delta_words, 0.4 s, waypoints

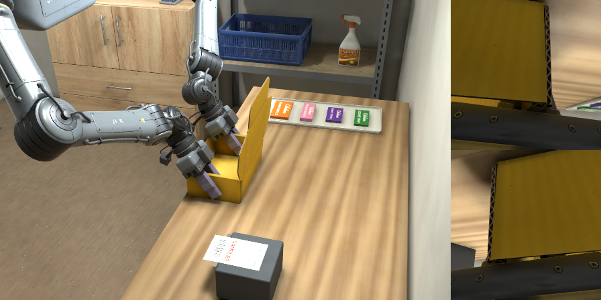R -38 756 1054, 56 80 -22, 31 4 95, 30. L 28 756 1247, 56 81 -14, 31 -5 95, 15. Base. Camera 784, -1 52 85, 100 2 0

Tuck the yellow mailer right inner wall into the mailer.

R left 2 down 3 near 7 tipnear 3 cw 1 close 10 L left 2 down 3 away 1 tipaway 1 tipright 1 close 5 B500500500
